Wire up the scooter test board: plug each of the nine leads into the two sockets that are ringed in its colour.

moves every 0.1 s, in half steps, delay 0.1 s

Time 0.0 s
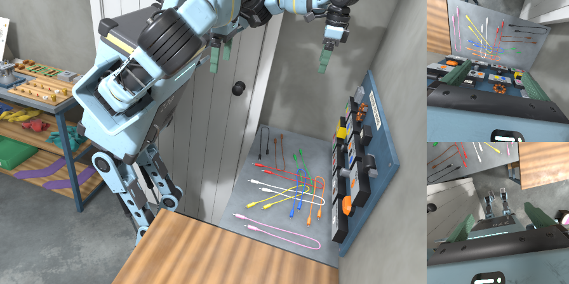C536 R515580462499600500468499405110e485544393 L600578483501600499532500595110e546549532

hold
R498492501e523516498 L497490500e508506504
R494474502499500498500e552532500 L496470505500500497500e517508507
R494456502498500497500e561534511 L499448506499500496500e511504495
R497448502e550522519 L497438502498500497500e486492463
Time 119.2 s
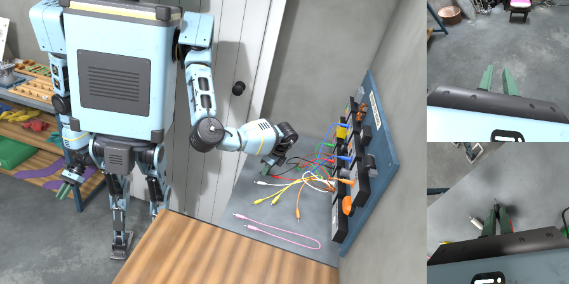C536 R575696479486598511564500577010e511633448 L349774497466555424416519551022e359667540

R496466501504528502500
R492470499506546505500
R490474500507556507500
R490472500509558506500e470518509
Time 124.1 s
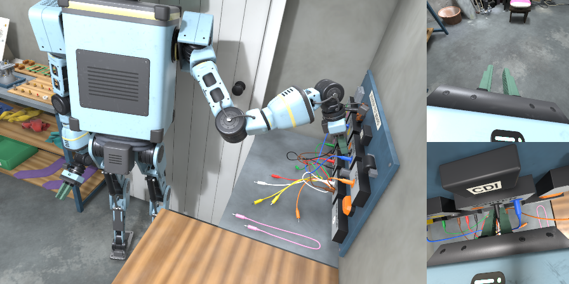C536 R625636444547586483468499405010e531622449 L348774497466555424416520551022e360667540

hold
hold
R506504498
hold
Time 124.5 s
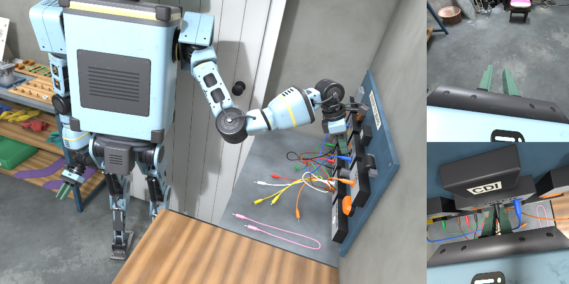C536 R625636444548586483468498405010e531622448 L349774497466555424416519551022e360667540

R503504498
R500504500
R497504500
hold
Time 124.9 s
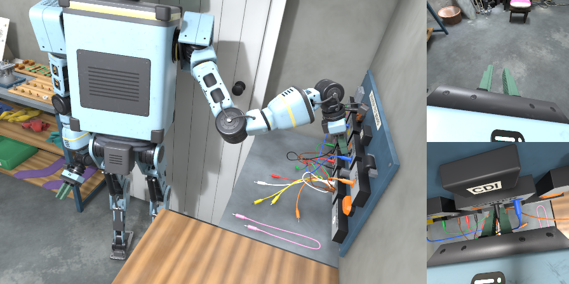C536 R625636444548586482468498405010e530623448 L349774497466555424416519551022e360667540

hold
hold
R498504501500500500500
R503504498499500496500
R508506497
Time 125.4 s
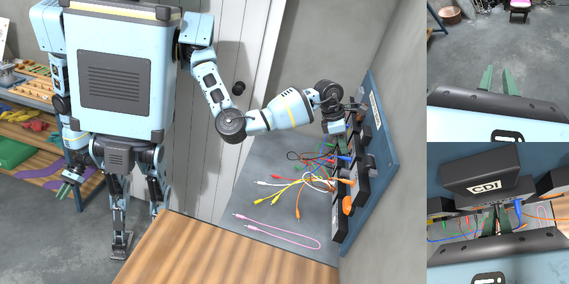C536 R625636444549585482468499405010e530623448 L349774497466555424416519551022e360667540

R511504495498502497500
R515506494
R520506491
R525506490500500497500
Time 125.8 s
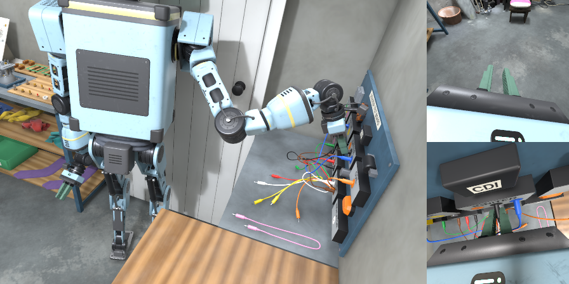C536 R625636444549585482468498405010e531623449 L348774497466555424416520551022e360667540

R529506489
R508506497500500500500
hold
hold
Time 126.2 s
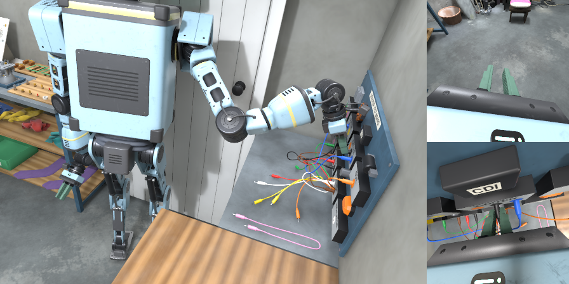C536 R625636444547586483468499405010e531622448 L349774497466555424416519551022e360667540

hold
hold
R503506498
R500506500
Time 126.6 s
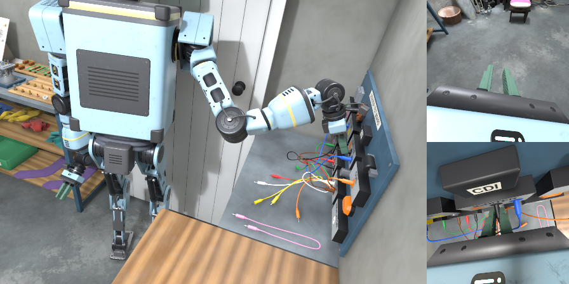C536 R625636444548586483468499405010e531622448 L349774497466555424416519551022e360667540

hold
hold
R500500500
hold
hold
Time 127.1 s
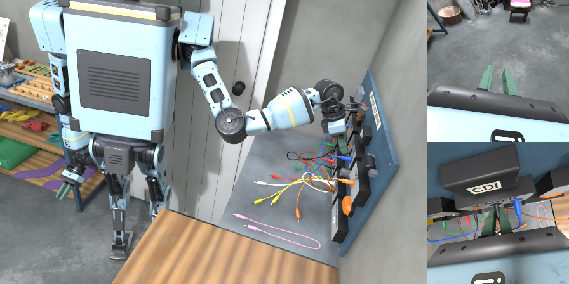C536 R625636444548586483468499405010e530622448 L349774497466555424416519551022e360667540

hold
R500500500500500500512
hold
hold
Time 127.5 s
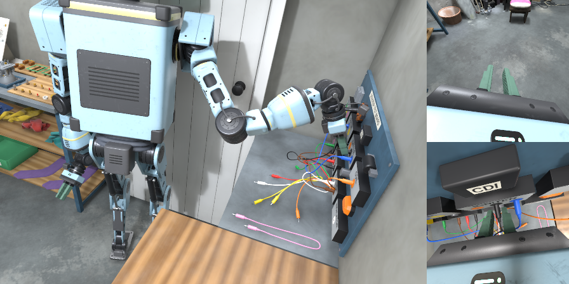C536 R625636444548586483468499405022e530622448 L349774497466555424416519551022e360667540

hold
hold
R492492503
R482478505
R471458508500490500500
